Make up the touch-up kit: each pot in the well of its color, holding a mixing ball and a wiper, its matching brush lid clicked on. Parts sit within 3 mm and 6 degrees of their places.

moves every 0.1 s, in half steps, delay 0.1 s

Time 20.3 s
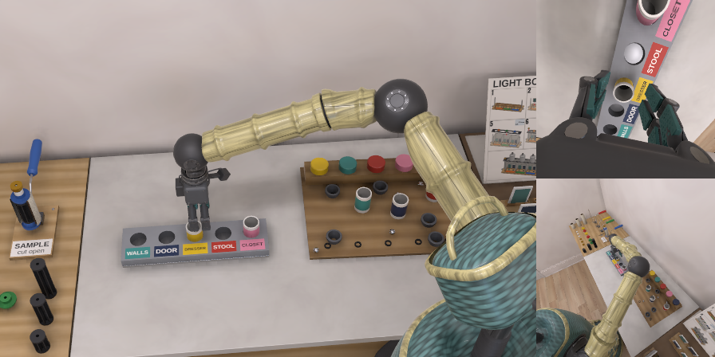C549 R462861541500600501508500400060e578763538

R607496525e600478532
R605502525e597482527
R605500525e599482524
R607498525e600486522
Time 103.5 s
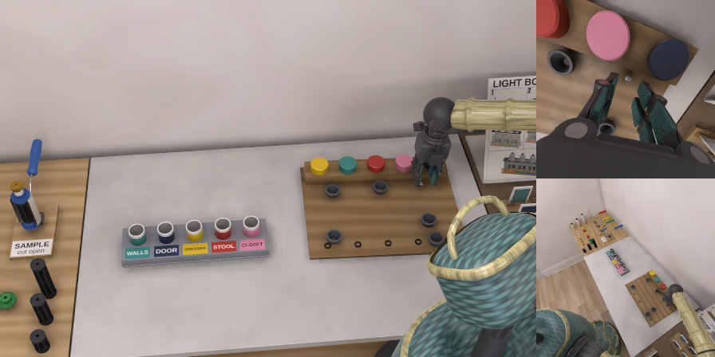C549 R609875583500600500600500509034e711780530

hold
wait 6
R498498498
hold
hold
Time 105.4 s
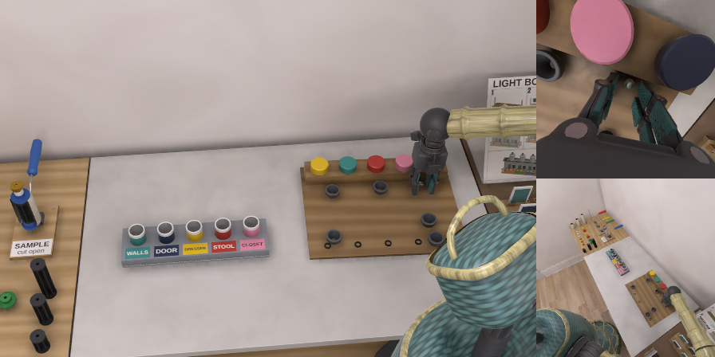C549 R609884582500600500600500508034e709781532

hold
R498498498500500500478
hold
R500500500
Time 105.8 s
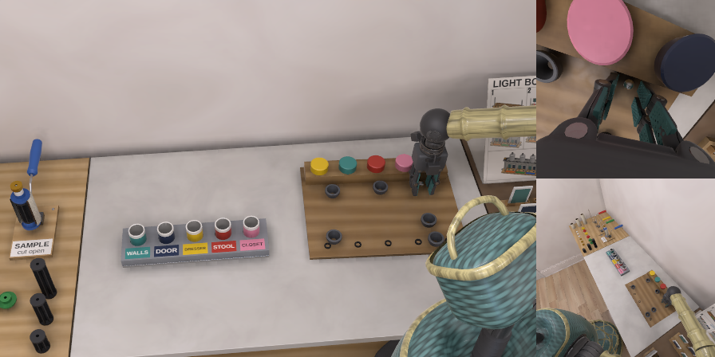C549 R609884582500600500600500508020e709781532

R500500500
hold
hold
R498486498
R496470497
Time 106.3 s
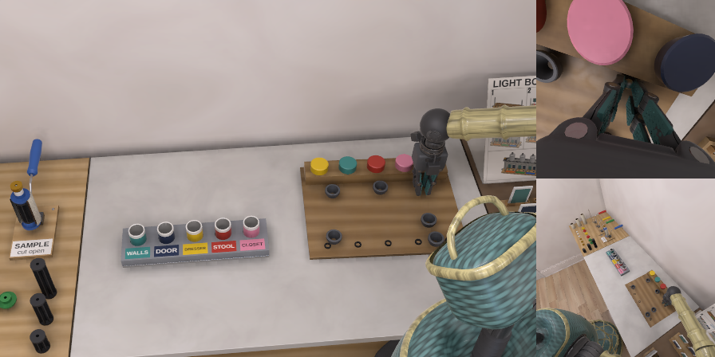C549 R609884582500600500600500508015e709781532

R489444496500504500500e503488492
R475422492500510500500e495476495
R450420483498518500500e469452505
R425432475498526500500e443434514
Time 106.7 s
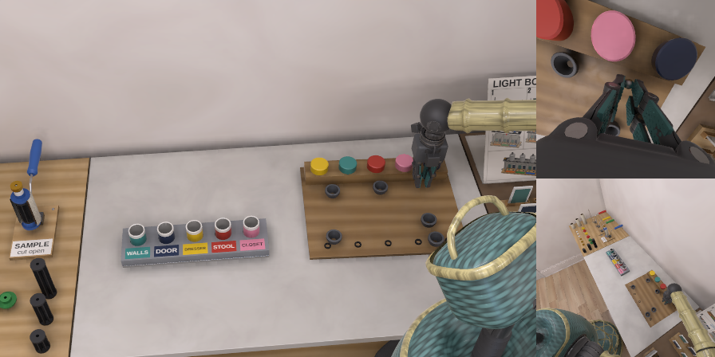C549 R605870581499600500600501503015e707775531

R408454467498534498500e423430521
R398470466500538500500e410432525
R396484465500538500500e404440526
R395492465500538502500e400446523
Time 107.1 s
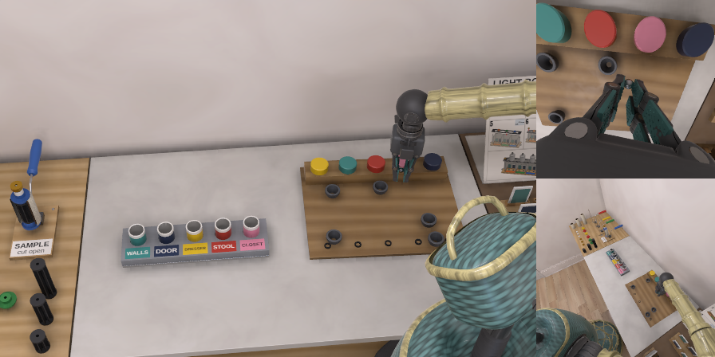C549 R585861574501600500597499477015e688760537

R395500465500538502500e397454520
R395500465500540502500e391456517
R395500465500540502500e392462513
R395500465500538502500e391466509
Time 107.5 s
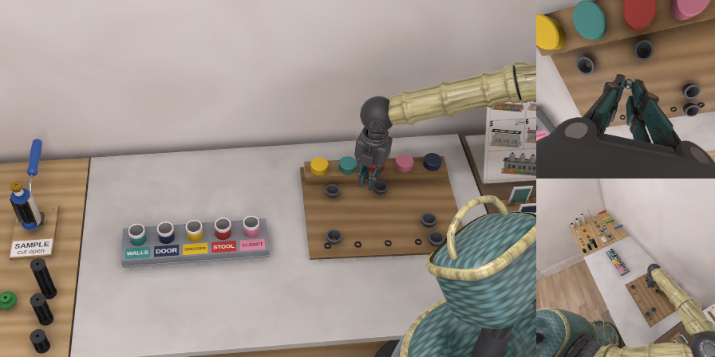C549 R561861567501600500587499450015e664750540

R396500465500538500500e389470505
R394498467500540500500e388472500
R396500467500538502500e389476494
R394500467500538502500e390478491
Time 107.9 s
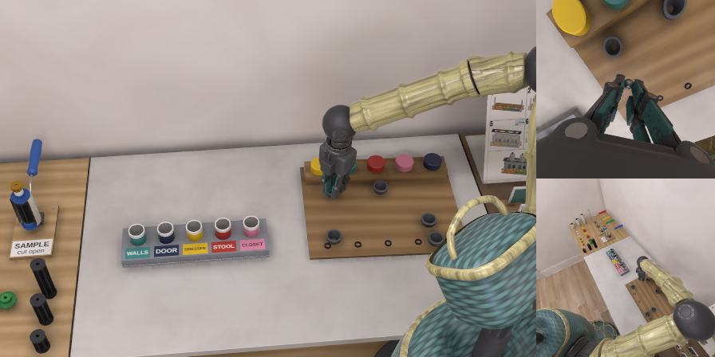C549 R538861559501600500568499427015e639743540

R395500465500540502500e391484487
R394500467502538500500e393486483
R394500467502538500500
R396500467500538502500
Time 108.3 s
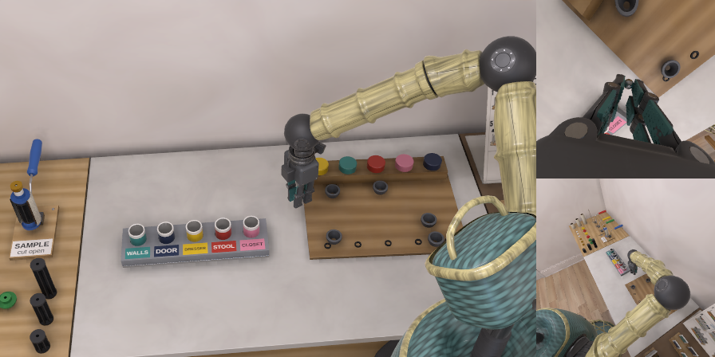C549 R515861551501600500545500411015e614740536

R398498468500538502500
R406498469500536500500e408500471
R421500474502530500500e427504477
R438500481502522502500e445504480
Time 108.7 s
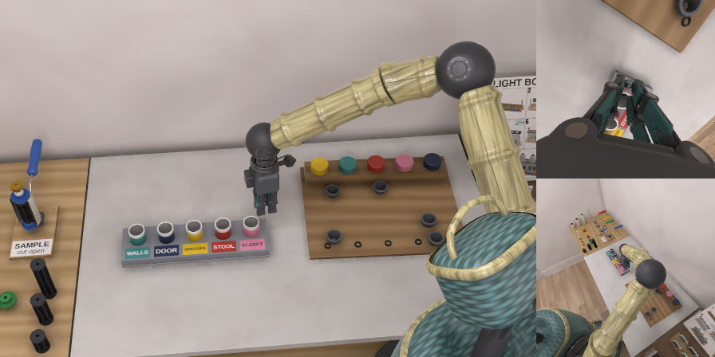C549 R494861544501600500518499402015e594740530

R459500489500514502500
R477500492500508502500
R489500496
R498498500500502500500
